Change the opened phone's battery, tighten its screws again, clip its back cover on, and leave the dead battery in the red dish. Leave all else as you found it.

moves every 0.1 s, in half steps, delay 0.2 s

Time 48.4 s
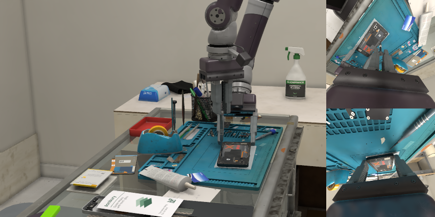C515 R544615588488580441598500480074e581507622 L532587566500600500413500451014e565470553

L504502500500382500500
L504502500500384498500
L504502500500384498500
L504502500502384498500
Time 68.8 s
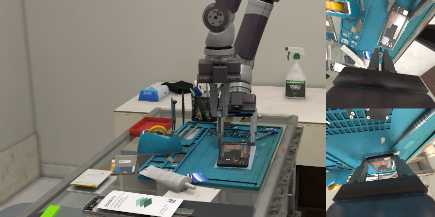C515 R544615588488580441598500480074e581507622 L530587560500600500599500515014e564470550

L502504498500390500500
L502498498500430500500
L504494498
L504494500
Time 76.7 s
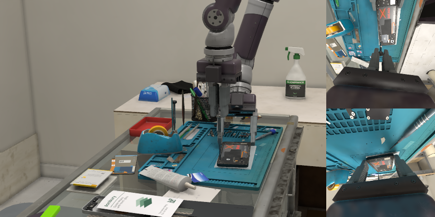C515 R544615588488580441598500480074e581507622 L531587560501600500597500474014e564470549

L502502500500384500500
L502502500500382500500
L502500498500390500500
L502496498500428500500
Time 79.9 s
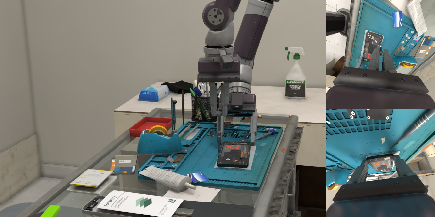C515 R544615588488580441598500480074e581507622 L530587559501600500404501530014e565470549

L502498502500610500500
L502498502500610500500
L502498502500610502500
L502498502500604502500
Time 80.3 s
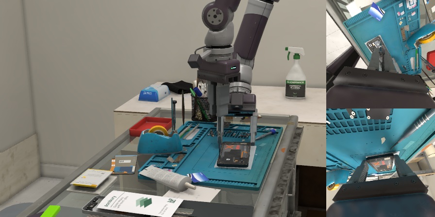C515 R544615588488580441598500480074e581507622 L530587560501600500455500589014e565470549

L502498502500566500500
L502500500500524500500
L502500500500504500500
hold
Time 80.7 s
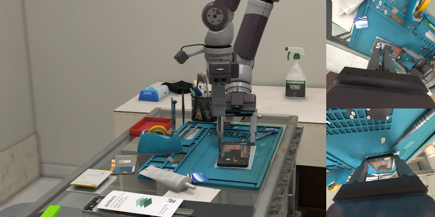C515 R544615588488580441598500480074e581507622 L530587560500600500503500600014e565470549

hold
L504502500
L504506498500494500500
L502504496500456500500
L502502496500412500500
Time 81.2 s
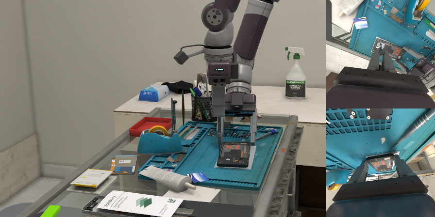C515 R544615588488580441598500480074e581507622 L530587560500600500503500600014e564470549

L504502496500388500500
L504502498500384500500
L506502499498384500500
L506502499500384500500
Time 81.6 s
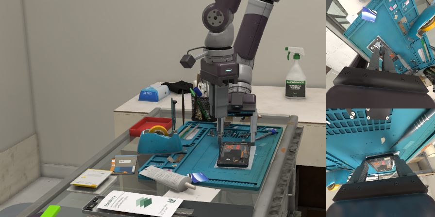C515 R544615588488580441598500480074e581507622 L530587559500600501436499577014e564470549

L506502501500384500500
L506502501500382498500
L506502501500384498500
L506502501500382498500
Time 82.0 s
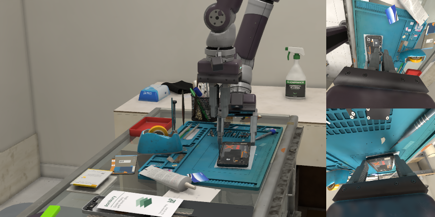C515 R544615588488580441598500480074e581507622 L531587559500600500401500515014e565470549

L504502502500384500500
L504502502502382500500
L504502502502384500500
L504502502502384498500
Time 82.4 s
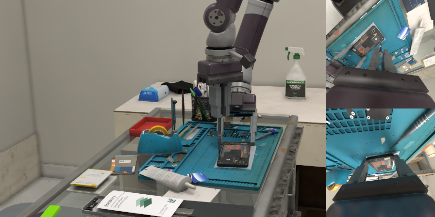C515 R544615588488580441598500480074e581507622 L531587560500600500423500437014e565470549

L504502502500384498500
L504502502500382500500
L504502502500382500500
L504502502502384500500
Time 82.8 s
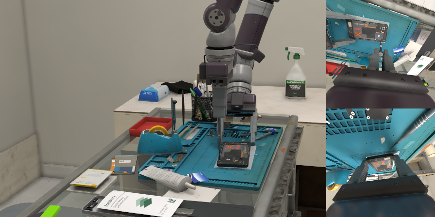C515 R544615588488580441598500480074e581507622 L531587560500600500495500400014e565470549

L502502500502384500500
L502502500502384500500
L502502500502382500500
L502502500500382500500
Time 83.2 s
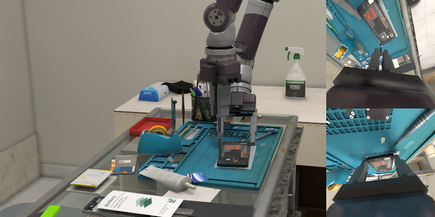C515 R544615588488580441598500480074e581507622 L531587560500600500570500429014e565470549

L502502500500384500500
L502502500500384500500
L502502500500384500500
L502502500500390500500
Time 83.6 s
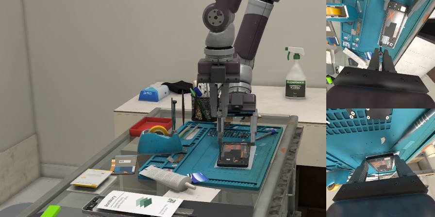C515 R544615588488580441598500480074e581507622 L531587560500600500600500505014e564470549

L502496500500428500500
L502492500500478500500
L502492500500542500500
L504496500500588500500
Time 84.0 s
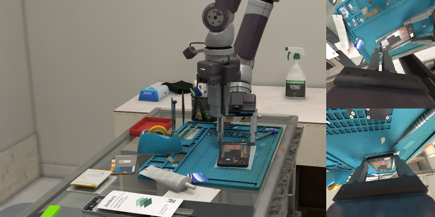C515 R544615588488580441598500480074e581507622 L530587560500600500579500562014e565470549

L506498501500610500500
L504498500500614500500
L504498500500614500500
L504498500500614500500
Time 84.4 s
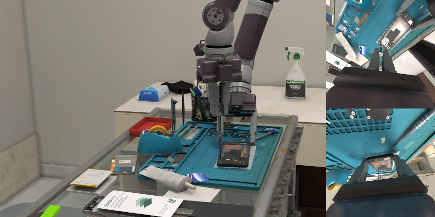C515 R544615588488580441598500480074e581507622 L531586560500600500600500505014e565470549

L504498500500616500500
L504498500500616500500
L504498500500614500500
L504498498500614500500
